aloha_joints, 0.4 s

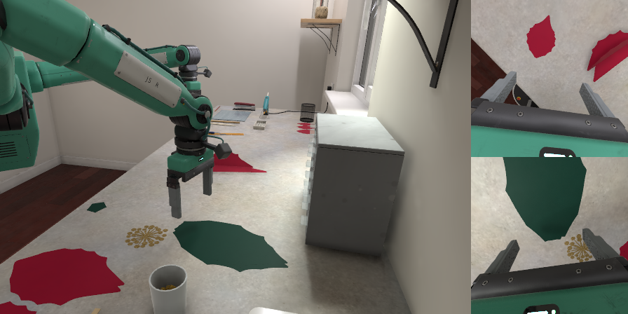R joints -2 121 -19 117 111 -58 78, 413 -525 81, 1 1 -100, -88 -47 -1, 110. L joints 96 8 -84 73 94 -98 66, 639 -40 168, 0 0 -100, 0 -100 0, 110. Torso joints 619. Camera 141 -1092 422, 53 77 -35, 83 -56 3
[1.677, 0.142, -1.466, 1.277, 1.636, -1.715, 1.147, 1.00, -0.035, 2.106, -0.339, 2.049, 1.937, -1.016, 1.370, 1.00, 0.619]

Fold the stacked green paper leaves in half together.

[1.676, 0.141, -1.466, 1.276, 1.636, -1.715, 1.146, 1.00, -0.046, 2.099, -0.340, 2.052, 1.925, -1.006, 1.378, 1.00, 0.619]
